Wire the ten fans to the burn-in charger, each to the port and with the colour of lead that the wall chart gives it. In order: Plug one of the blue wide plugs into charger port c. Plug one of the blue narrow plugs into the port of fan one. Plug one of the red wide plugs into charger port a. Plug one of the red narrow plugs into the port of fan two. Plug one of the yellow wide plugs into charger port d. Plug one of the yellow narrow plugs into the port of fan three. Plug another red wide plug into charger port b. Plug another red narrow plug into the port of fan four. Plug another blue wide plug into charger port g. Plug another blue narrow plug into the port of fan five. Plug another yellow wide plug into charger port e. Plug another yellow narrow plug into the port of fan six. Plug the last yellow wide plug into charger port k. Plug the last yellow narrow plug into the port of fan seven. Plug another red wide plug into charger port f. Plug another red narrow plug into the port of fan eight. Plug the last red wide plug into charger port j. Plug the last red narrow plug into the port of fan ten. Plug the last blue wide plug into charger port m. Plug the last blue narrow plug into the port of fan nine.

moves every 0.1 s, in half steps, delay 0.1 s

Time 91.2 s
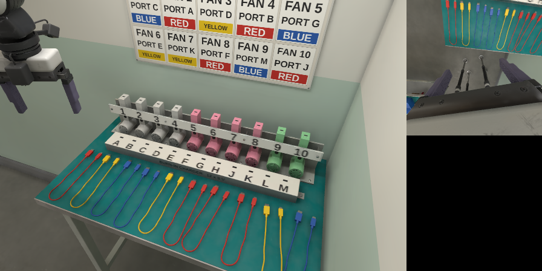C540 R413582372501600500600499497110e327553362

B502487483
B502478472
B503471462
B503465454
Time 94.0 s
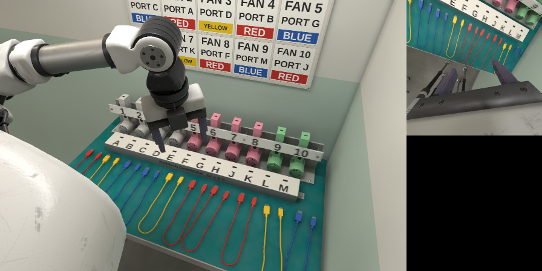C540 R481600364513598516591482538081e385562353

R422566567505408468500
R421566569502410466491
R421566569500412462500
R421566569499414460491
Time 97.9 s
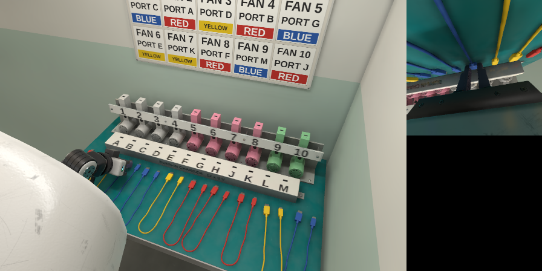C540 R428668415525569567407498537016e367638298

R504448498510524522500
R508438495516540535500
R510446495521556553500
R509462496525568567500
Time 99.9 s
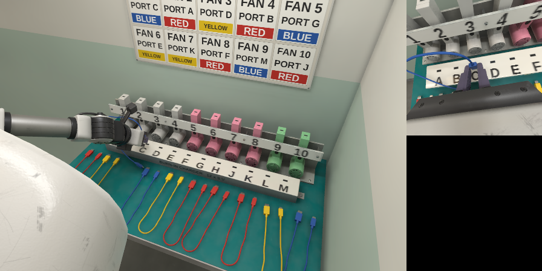C540 R443652428526571565594499465016e369566336

R504506512
hold
R500500500
hold
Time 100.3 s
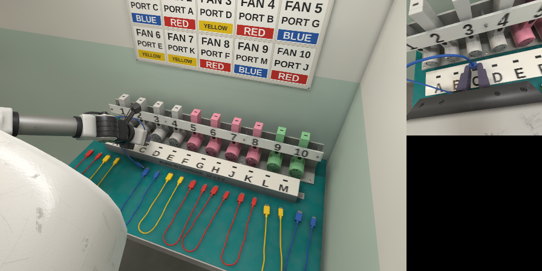C540 R444653430525571565593500464016e370568339

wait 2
R499502502
R499506502
R499512502498502499500
R499516502
R498514503
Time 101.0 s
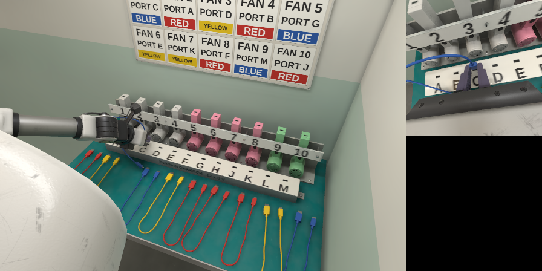C540 R444654431526572565593499463016e370569339

R499510502
R499510502499500502500
R497510501
R496510502
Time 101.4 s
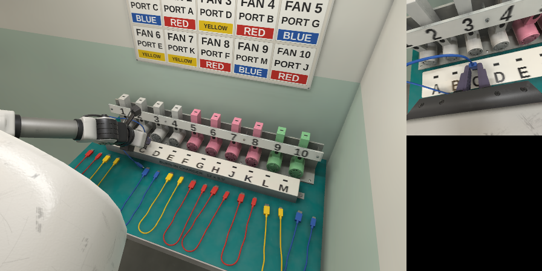C540 R444657431526572564593500463016e370570340

R498512503
R501512503
R503514502
hold
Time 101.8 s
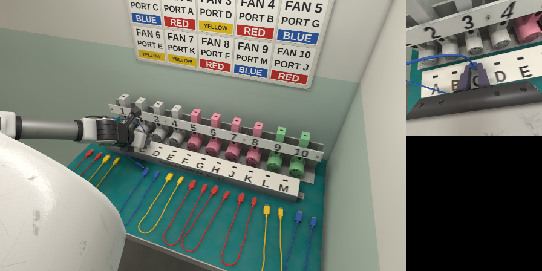C540 R443657431526572565593500463016e370571340

R503514502
R502516504
R502520504
R504522505
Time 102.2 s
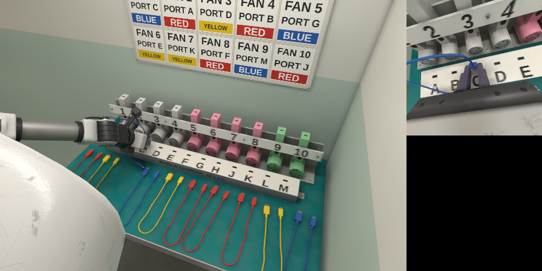C540 R444658431526572565593500463016e370573340

R504520505
hold
hold
R502508501
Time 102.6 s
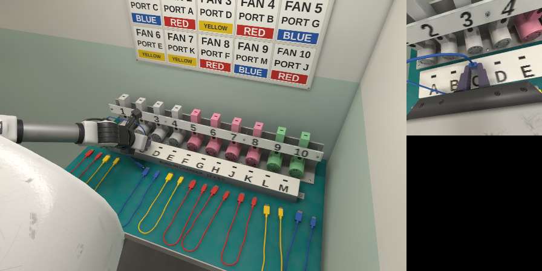C540 R444659431526571565593500463016e369574340

R500500500
R501498498
hold
hold
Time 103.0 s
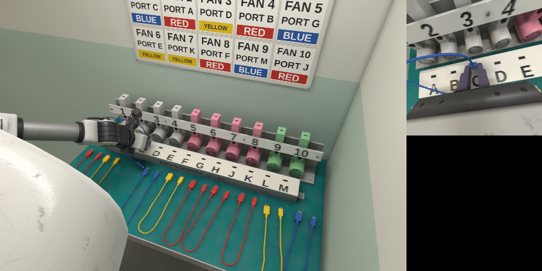C540 R444659431526572564593500463016e370572340

hold
R501498498500502500514
hold
hold
hold
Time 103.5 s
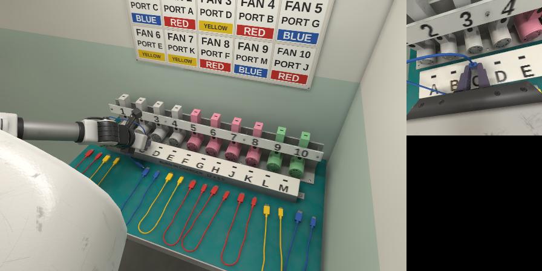C540 R444659431526572564593500462018e370572340

hold
hold
hold
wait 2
R497492493
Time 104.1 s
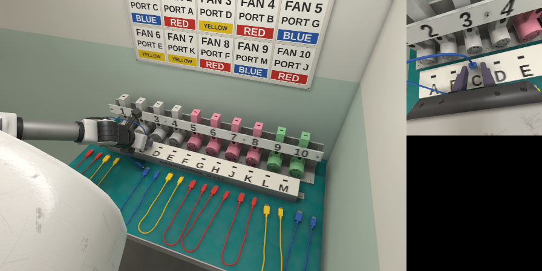C540 R444658431526572564593500462030e370572340

R493482484498498499500
R485468467493494500500
R478460451483486501495e503430472
R469462443466470502500e512424477
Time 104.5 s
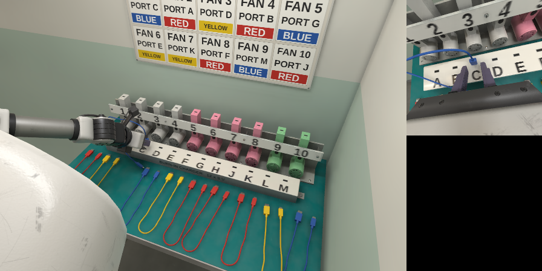C540 R441653425523575562594498467030e370563336

R468472441448456501493e507460488
R474486447434446493500e496510500
R482496456427440481500e494534513
R492504471426440468500e497550524
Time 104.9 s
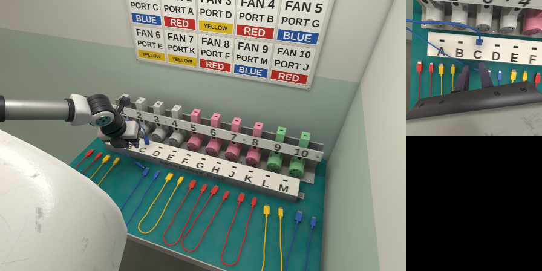C540 R435649415511594532599487505023e370561335

R501508487426440460500
R504512498426438457500
R506514501422440462500
R509520501428446468500
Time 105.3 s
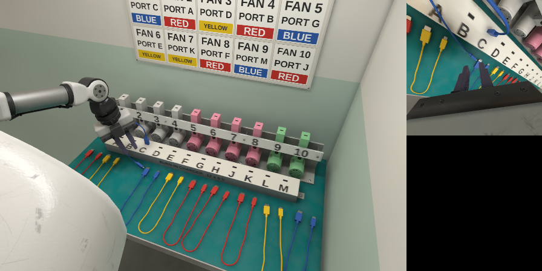C540 R435651413533594491580477555023e371574343

R512528500438456471500
R510530499457468478500
R510526499476480485500
R507516500491490492500
